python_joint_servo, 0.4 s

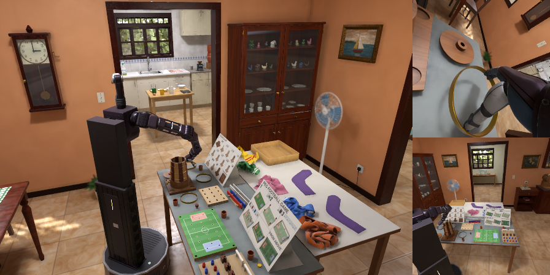R joints 60 48 -114 61 -26 38 52, 450 -263 62, 18 -2 -98, -2 100 -2, 81, tips 10 -13 102, 19 102 97, 4 103 103, -9 34 56, -18 33 50. Torso joints 831. Base. Camera -1286 -1267 1127, 83 40 -38, 43 -90 -2
arm.servo_j([1.053, 0.838, -1.987, 1.065, -0.452, 0.658, 0.915])
arm.gripper.move(0.081)
arm.move_thumb(0.010, -0.013, 0.102)
arm.move_index(0.019, 0.102, 0.097)
arm.move_middle(0.004, 0.103, 0.103)
arm.move_ring(-0.009, 0.034, 0.056)
arm.move_little(-0.018, 0.033, 0.050)
torso.move(0.831)
base.move(0.000, 0.000, 0.000)

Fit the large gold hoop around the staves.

arm.servo_j([1.429, 1.035, -2.136, 1.441, -0.666, 0.760, 1.117])
arm.move_thumb(0.010, -0.025, 0.097)
arm.move_index(0.020, 0.107, 0.094)
arm.move_middle(0.003, 0.109, 0.100)
arm.move_little(-0.018, 0.033, 0.051)
